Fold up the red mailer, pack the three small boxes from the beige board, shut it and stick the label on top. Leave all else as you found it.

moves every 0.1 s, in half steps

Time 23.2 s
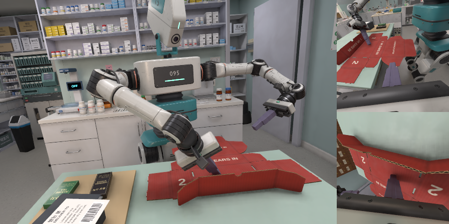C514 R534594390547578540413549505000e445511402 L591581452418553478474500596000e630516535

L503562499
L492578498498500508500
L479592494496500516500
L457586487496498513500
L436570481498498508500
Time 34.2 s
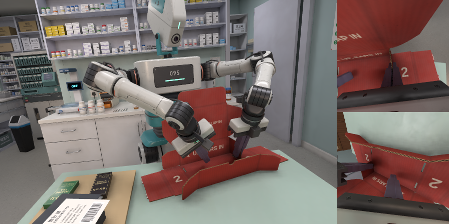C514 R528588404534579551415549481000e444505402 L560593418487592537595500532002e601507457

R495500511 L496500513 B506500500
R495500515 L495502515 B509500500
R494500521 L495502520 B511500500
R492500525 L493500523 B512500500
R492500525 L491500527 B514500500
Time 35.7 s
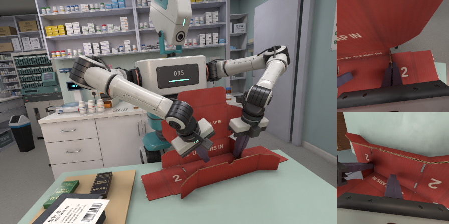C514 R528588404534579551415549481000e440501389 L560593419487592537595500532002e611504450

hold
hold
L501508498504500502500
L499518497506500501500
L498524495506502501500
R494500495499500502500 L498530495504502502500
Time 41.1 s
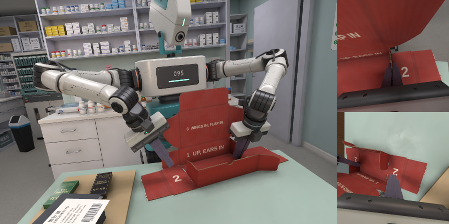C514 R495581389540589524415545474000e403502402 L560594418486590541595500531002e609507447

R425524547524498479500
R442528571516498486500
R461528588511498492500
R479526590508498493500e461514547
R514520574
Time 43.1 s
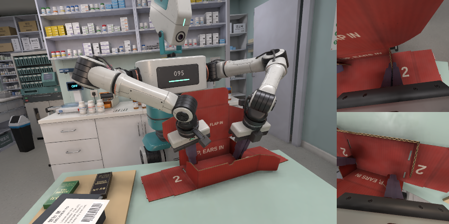C514 R515591407509588547406523474000e442502389 L560594418486590542595500531002e609507447

R496488494498502495500e483490503
R483476453493504487500
R468460444486506479500
R462446452479506476540
R475448461475502496540
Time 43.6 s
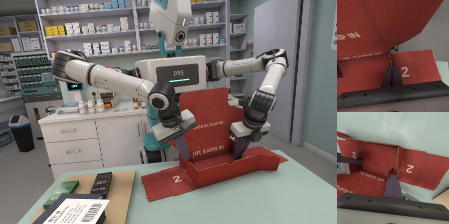C514 R508580398523591534409533474000e426496393 L560594418486590542595500531002e609507447

R493460465474498525540
R507466468472496542540
R511470470474496543527
R508482479484498528500
hold
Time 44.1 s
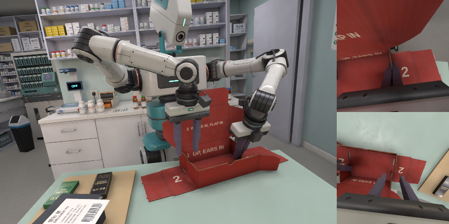C514 R510573392495599515405500468050e443482395 L560594418486590542595500531002e609507447

hold
R501502498
hold
hold
R501524494504500502500
R502544492508500502500
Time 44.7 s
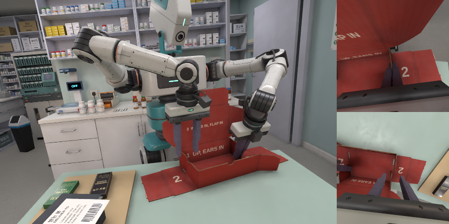C514 R510574391494599515405500468050e444483395 L560594418486590542595500531002e609507447

R500554491510500503500
R499552493510498503470
R501548498
R501542503
R499540506e508510497
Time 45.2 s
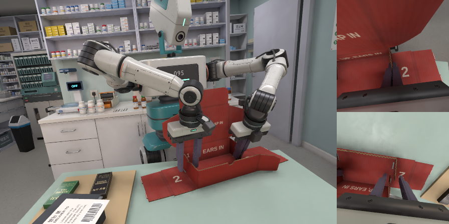C514 R510587391493597522405500467033e447492391 L560594418486590542595500531002e609507447

R496538507
R496526503
hold
hold
R499502497500500500480
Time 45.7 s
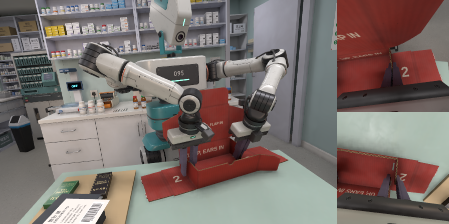C514 R509592392493597521405500468020e448493391 L560594418486590542595500531002e609507447

hold
hold
hold
hold
hold
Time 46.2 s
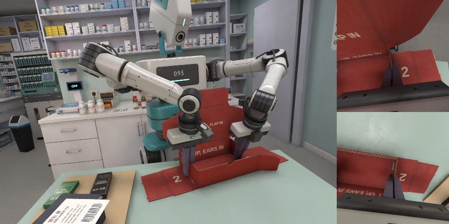C514 R509592392493597521405500468002e448493391 L560594418486590542595500531002e609507447

hold
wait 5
R500512500492500498500
R499524502482500495500
R499530502480502495500
R498534504484500496500e494502499
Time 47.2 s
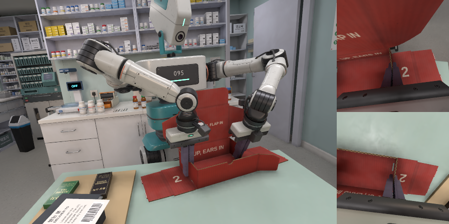C514 R509594392496599512405500468003e446490392 L560594418486590542595500531002e609507447

R498536504486500497500e493512496
R498536504490500497500e496516496 L500522500
R499528502 L500512500
R500522500 L500500500500500500522
R498522499504500502500 L500498500
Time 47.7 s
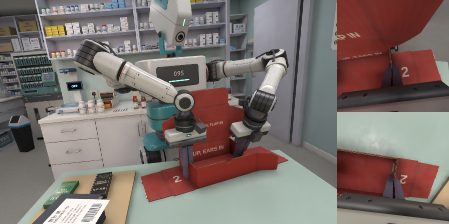C514 R509596392499600504405500468003e445491392 L560594418486590542595500531002e609507447

hold
hold
hold
hold
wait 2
L501496494
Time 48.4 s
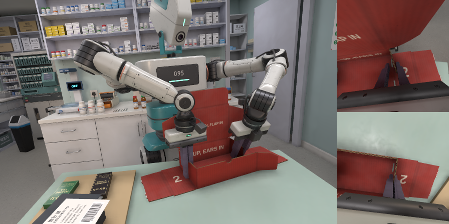C514 R509596392499600504405500468003e445491392 L560594418486590542595500531025e609507447

L508460479
L515426465501494498476
L525428463503470495500e501464507
L533448470507440490500e513470518
L539466475512414486500e527478531
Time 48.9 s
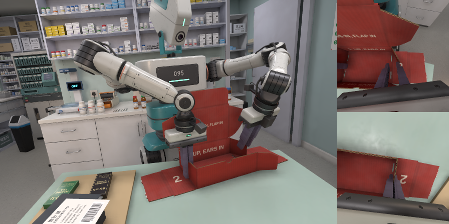C514 R509596392499600504405500468003e445491392 L565579411480590539585495553024e610500449

L542476479513400484500e536482540
L544482479511396483500e540480549
L545486482511396483500e538476553
L543494481513394482500e532476552
L541500480513394482500e528480547
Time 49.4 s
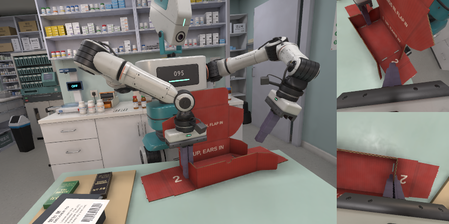C514 R509596392499600504405500468003e445491392 L576574406464591520502479598000e620494462

L540508482518398478500e520490532
L538516481525400472500e507498513
L534524481528400471500e497500496
L531530482529400470500e492504485
L531532482529400470500e488510479
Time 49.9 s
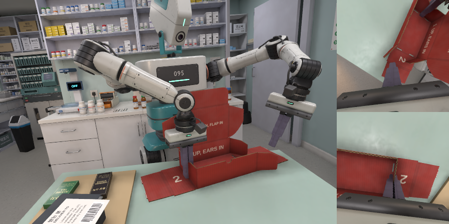C514 R509596392499600504405500468003e445491392 L586578402474596510418473551000e621493465

L531536482528398471500e483510471
L531538482528398471500e481520466
L527534478527406473500e472520457
L509532451518442482500
L487526424
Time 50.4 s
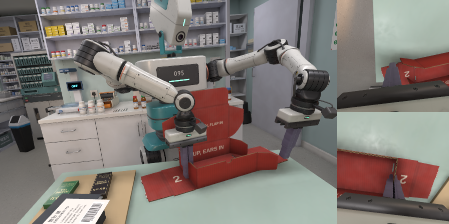C514 R509596392499600504405500468003e445491392 L593587395487598517405493469000e614498453

L461520431
L443516453
L440512477
L448510496
L478504525
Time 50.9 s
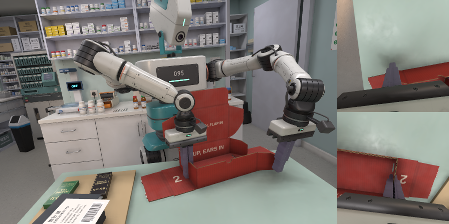C514 R509596392499600504405500468003e445491392 L580591385487598518405494468000e603503443

L506500550499498502500
L509500563495498506500
L493504563490498511500
L473504558483498512500
L459506551479498512500
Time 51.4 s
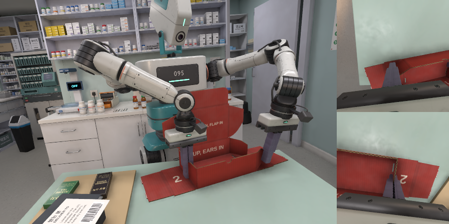C514 R509596392499600504405500468003e445491392 L577591401482598508407485467000e618497458

L444504535477498506500
L434502516475498501500e512490521
L432498493475498492500e488484492
L437494473476498486500
L446494455481498484500
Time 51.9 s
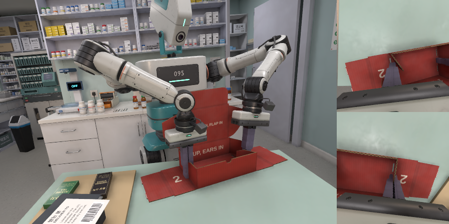C514 R509596392499600504405500468003e445491392 L561590403486598484407481470000e618491462

L459496448488498485500
L479500462493498492500
hold
L502502496500500500500
hold
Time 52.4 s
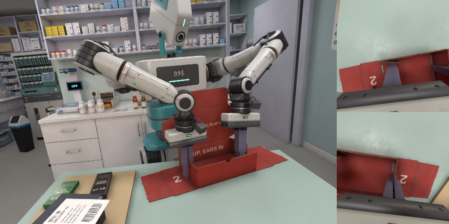C514 R509596392499600504405500468003e445491392 L555589396493597478406486470000e611489454

hold
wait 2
L502504496
hold
L504504497
hold
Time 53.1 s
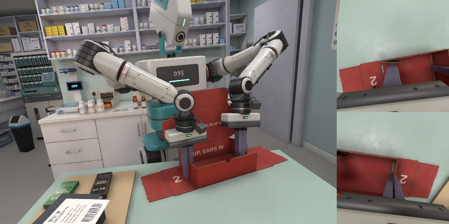C514 R509596392499600504405500468003e445491392 L556589396493597478406486470000e611489454

hold
hold
L499504484498500499500
L498502477
L508490511504500506500
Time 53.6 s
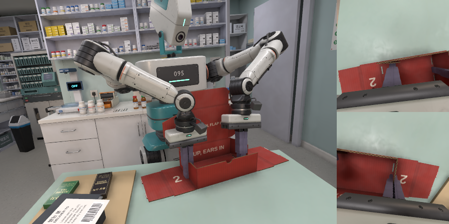C514 R509596392499600504405500468003e445491392 L556589394493597477406486470000e610489453

R497522501 L522476549511502514500
L545462563519504525500
L562458556524506537500
L571474554521506544500
L574498562513504545500
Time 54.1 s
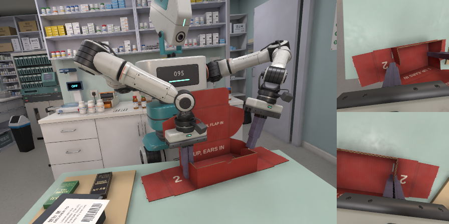C514 R509596392499600504405500468003e445491392 L570581410463593493412463470000e628497475

L571512567509502545500
L561518571508504542500e532552592
L529530577506504532500e519540574
L491538576504502522500e511528564
L457536546503500513500
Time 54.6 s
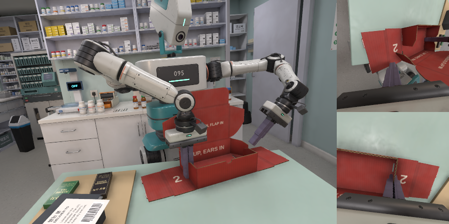C514 R509596392499600504405500468003e445491392 L579587429437578498426440469000e636510499

L441526502
L449516463
L466508443504502497500
L471504441515506483500
L463502448527510469500
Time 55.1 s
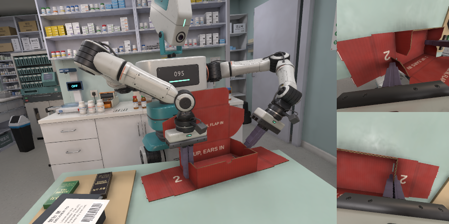C514 R509596392499600504405500468003e445491392 L566591420443582507422448467000e633509483

L452500458530510466500
L443502471529510470500
L436502490525508477500
L434500507520506483500
L447500520512504490500
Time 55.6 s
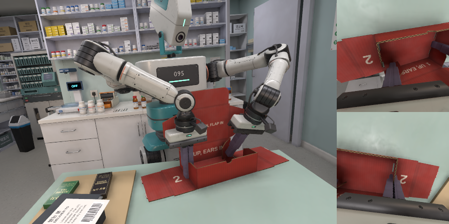C514 R509596392499600504405500468003e445491392 L550591417464588531410476464000e615502453

L468498520
L509488496496498503500e508486511
L546472471488496505500
L564454474475494510500
L564438494468492511500
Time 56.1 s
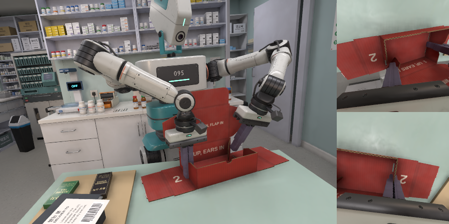C514 R509596392499600504405500468003e445491392 L557583415460590518412468465000e619497460

L559424507487496509500
L551418514513502506500
L543420522524506505500
L535428533525506504500
L513452545517504502500
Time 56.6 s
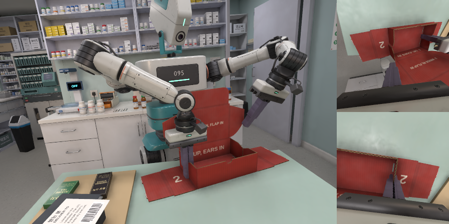C514 R509596392499600504405500468003e445491392 L569562422455585527413466463000e625493472

L491480554
L481496560e515492541
L483500556e513492540
L487500534
L498502508
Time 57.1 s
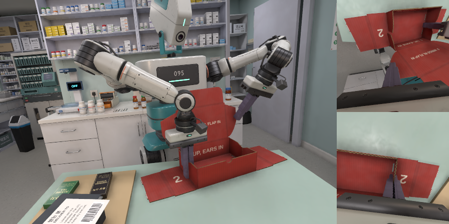C514 R509596392499600504405500468003e445491392 L565560435456585528413467463000e629491482

L522508482
L547516465499500502500
L559530467494498504500
L564540476486496506500
L566550488479494510500
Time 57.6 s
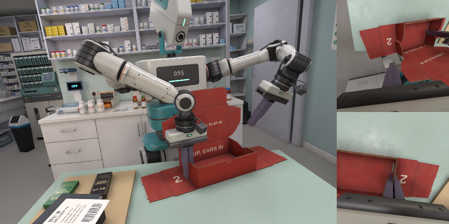C514 R509596392499600504405500468003e445491392 L579567429452585521415461464000e631496484

L564556497477492511500
L563558500474490512500
L558552500475492510500
L538532499484496505500
L513512497
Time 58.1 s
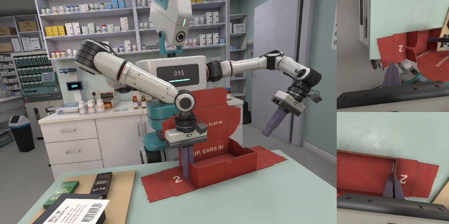C514 R509596392499600504405500468003e445491392 L592579430444583502421447468000e636507501

hold
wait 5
L499500497
hold
hold
hold
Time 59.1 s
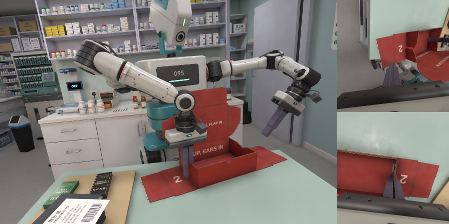C514 R509596392499600504405500468003e445491392 L592579429444583502421448468000e636506501

L527528522501498503500
L549554545499496506500
L547574544
L529580528499498502500
L501580507
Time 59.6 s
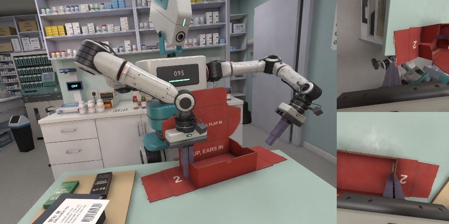C514 R509596392499600504405500468003e445491392 L600593438441581500424445467000e637512508

L479570494
L461536485500500500500
L455498482
L471460487
L481432488500500500540
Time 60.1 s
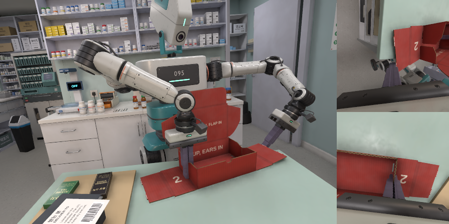C514 R509596392499600504405500468003e445491392 L593597436442581500423445467000e637513504

L481420479500504496540
L484420470500508491540
L486420462500508491540
L481424457501506494540e494464459
L471432450500502500531
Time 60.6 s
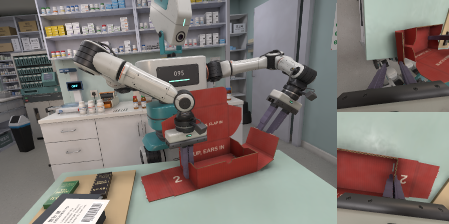C514 R509596392500600504405501468003e444491392 L588576428448585504418451472056e636506499

L461442444498500504500
L446460442499500506500
L437476444
L428492452498498504500
L423504461e482486451
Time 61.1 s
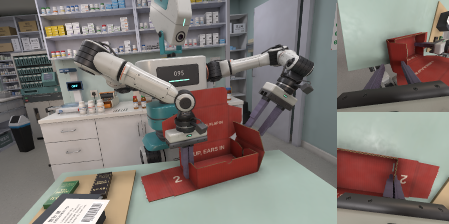C514 R509596392499600504405500468003e445491392 L572568414444583502420447472060e632501484

L423522470
L430536474
L451542482502500496500
L471538487504500491500
L484530492507500481500
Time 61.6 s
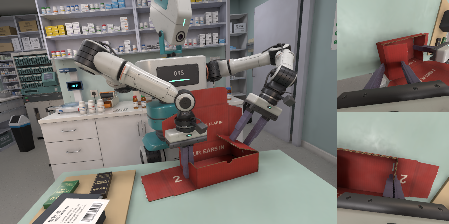C514 R509596392499600504405500468003e445491392 L558576410447585503418450471060e627501472

L492526494510500471500
L497524496513500466500
L499524497513500466496
L502528496510500467500
L504532497510500471489
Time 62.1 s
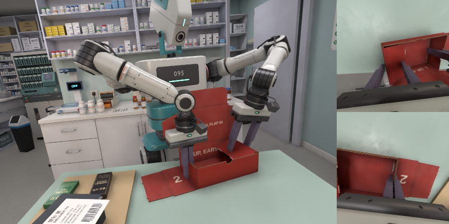C514 R509596392499600504405500468003e445491392 L557583409476596513407482467060e616493458

L504530500510500476500
L506528501508500479478
L506524501504500487500
L501520498
L502516501501500498500
